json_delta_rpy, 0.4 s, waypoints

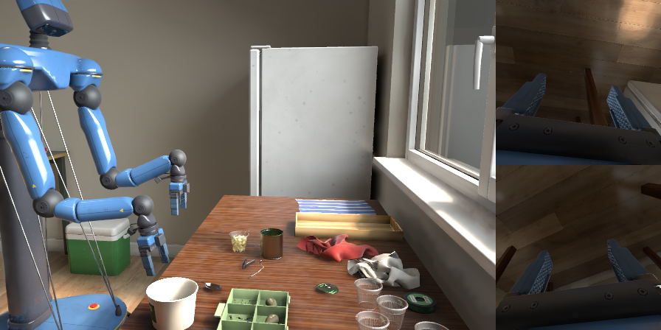R 520 -135 622, 19 5 -98, 17 98 8, 85. L 472 226 725, 0 0 -100, 0 100 0, 94. Base. Camera 1067 -1409 1215, -17 97 -17, 98 17 0

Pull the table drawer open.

{"right": {"position": {"x": 36.1, "y": 0.8, "z": -13.2}, "rotation": {"roll": 7.4, "pitch": -10.8, "yaw": -12.2}, "grip": 0.83}, "left": {"position": {"x": -0.1, "y": 0.0, "z": -0.2}}, "base": {"forward": -0.1, "left": 0.0, "turn_left": 0.0}}
